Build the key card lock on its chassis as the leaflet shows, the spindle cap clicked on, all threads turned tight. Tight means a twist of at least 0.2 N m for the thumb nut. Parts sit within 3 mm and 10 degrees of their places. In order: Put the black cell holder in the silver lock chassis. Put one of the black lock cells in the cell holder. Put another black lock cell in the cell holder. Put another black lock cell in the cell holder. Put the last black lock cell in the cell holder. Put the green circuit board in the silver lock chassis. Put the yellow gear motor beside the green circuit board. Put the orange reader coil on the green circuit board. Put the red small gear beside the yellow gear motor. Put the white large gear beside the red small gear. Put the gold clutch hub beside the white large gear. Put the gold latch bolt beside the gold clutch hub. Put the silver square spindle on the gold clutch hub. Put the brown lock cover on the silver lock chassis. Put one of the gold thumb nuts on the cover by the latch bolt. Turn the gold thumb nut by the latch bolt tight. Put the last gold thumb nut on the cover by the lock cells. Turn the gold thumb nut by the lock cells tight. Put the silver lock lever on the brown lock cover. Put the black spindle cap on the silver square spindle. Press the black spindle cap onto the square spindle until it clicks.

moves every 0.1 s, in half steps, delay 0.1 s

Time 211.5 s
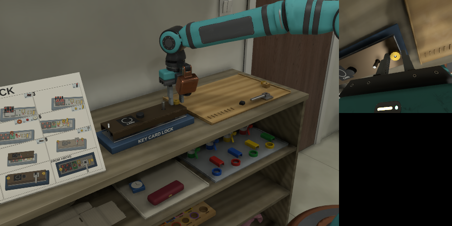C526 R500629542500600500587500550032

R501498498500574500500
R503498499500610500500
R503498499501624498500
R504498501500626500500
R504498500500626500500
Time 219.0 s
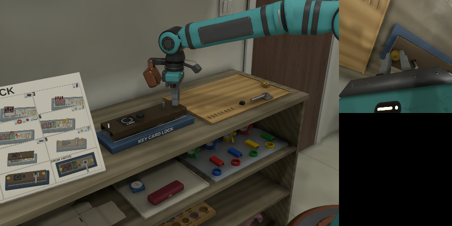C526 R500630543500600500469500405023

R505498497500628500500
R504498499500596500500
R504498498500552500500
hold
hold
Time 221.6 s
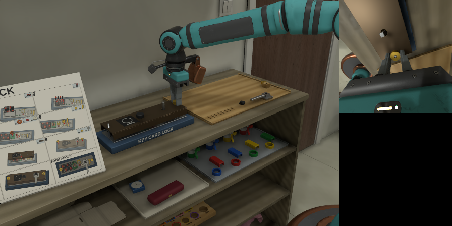C526 R500630543500600500459500591025

R503498499500544500500
hold
hold
hold
R500498498500502500510
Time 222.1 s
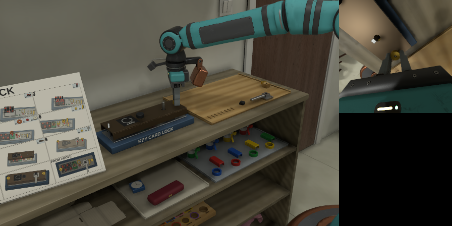C526 R500630543500600500489500599023

R500498498500502500509
hold
hold
R504494500
R504486500
R502476500
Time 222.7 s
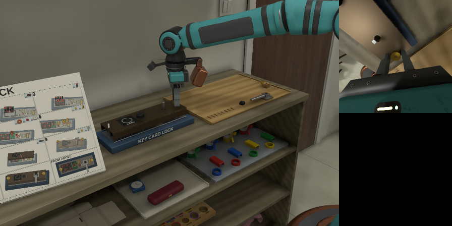C526 R500630542500600500489500599032

R502466500
R504462502500498500500
R515470510500492500500
R532484522500486500505
R559496544500472500500
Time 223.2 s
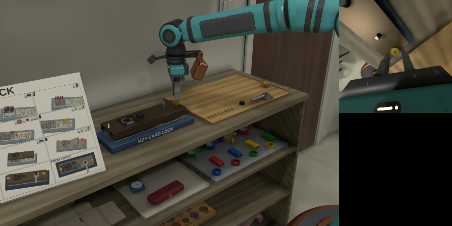C526 R501623543500600500488500599032

R584498563500460500500
R605496580500450500500
R617496588500446500500
R623498594500442500500
R626498594501440498500
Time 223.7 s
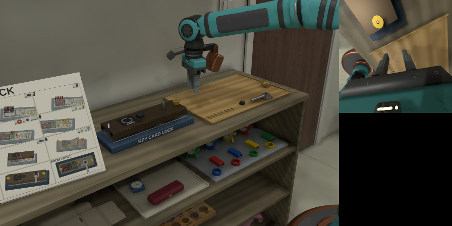C526 R520623558499600500457500590037

R625498595501440498500
R625498594501440498500
R626498593503440500500
R626498596503440500500
R625498596502440499500
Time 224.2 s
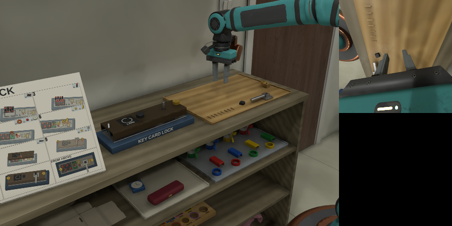C526 R548623580500600499420500560037

R624498595502440499500
R624498595502440499500
R625498594502440499500
R622502593501442498500
R618508590502444498500
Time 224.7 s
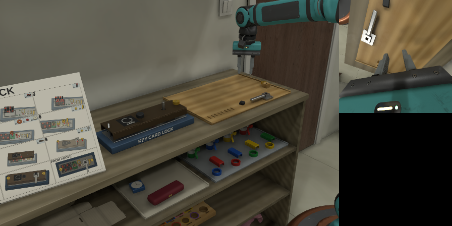C526 R577623602499600499401499517037

R604520579502450498500
R587532565502458500500
R558540544502472498500
R534544526502484498500
R514542509500492498500
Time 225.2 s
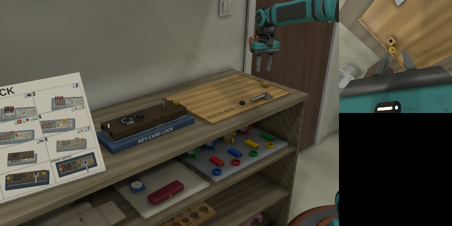C526 R599629619499600499402499480037

R506538501
R502528499
R500518498
R500510498
hold
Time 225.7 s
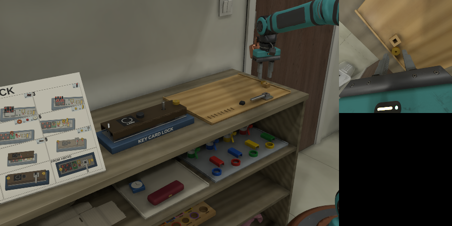C526 R601637621500600499403500476037

hold
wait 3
R499498496
hold
hold
hold
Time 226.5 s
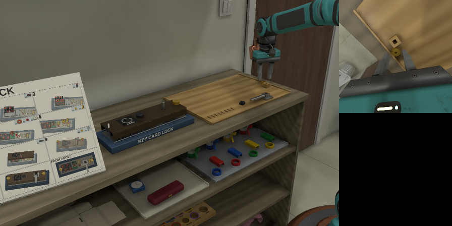C526 R601638620500600499403500476037

R499502496
R499508496
R499514496
R500518498
R500518498
R500514498502500500497
